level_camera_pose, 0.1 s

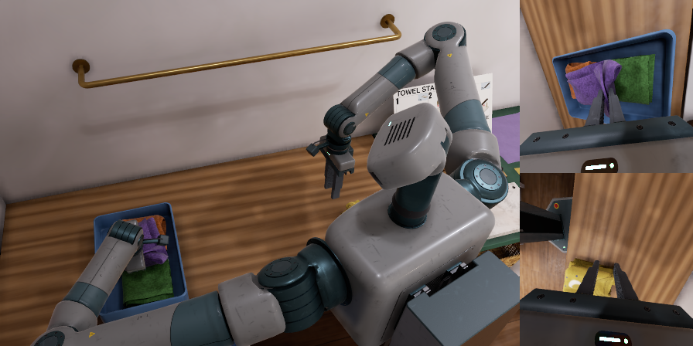R 214 1087 947, 1 100 -5, -34 5 94, 35. L -350 1175 772, -11 91 40, 23 42 -88, 11. Base. Camera 2099, 0 73 68, 100 0 0
R553772487501600495466505594035 L412794443489591540523542412011 B500500500

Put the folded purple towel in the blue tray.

L414799438489590543523544413009
